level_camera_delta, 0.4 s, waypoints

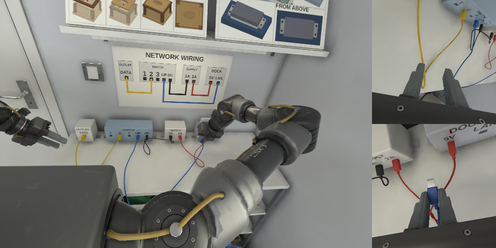R 140 551 667, -23 90 37, 97 19 14, 15. L -437 495 506, 52 78 34, 81 -58 10, 31. Base. Camera 654, 6 57 82, 99 -11 0

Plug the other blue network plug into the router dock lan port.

R576522541502502484485 L500500500500500501500 B500500500
